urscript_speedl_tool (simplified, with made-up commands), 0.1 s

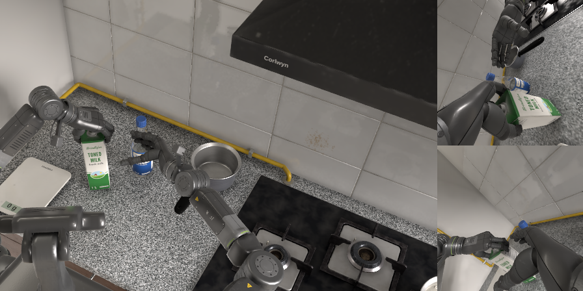R -158 1083 1038, -97 17 14, 14 0 99, 96, tips 15 -10 124, 21 103 125, 4 104 126, -13 105 122, -28 103 103. L -277 1130 1112, -7 95 30, -98 0 -21, 59, tips 15 -11 125, 24 -85 125, 6 -85 125, -10 -41 58, -21 -41 53. Camera 1330, 6 71 70, 100 -8 0

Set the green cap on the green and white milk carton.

right: speedl(in_tool([-0.002, 0.004, 0.002, 0.00, 0.00, 0.00]), a=5)
right: rq_move(0)
right: set_thumb([0.000, 0.000, 0.000])
right: set_index([0.000, 0.000, 0.000])
right: set_middle([0.000, 0.000, 0.000])
right: set_ring([0.000, 0.000, 0.000])
right: set_little([0.000, 0.000, 0.000])
left: speedl(in_tool([0.013, 0.008, -0.048, 0.06, 0.02, 0.16]), a=5)
left: rq_move(135)
left: set_thumb([0.000, 0.000, 0.000])
left: set_index([0.000, 0.000, 0.000])
left: set_middle([0.000, 0.000, 0.000])
left: set_ring([-0.010, -0.008, -0.014])
left: set_little([-0.003, -0.009, -0.018])
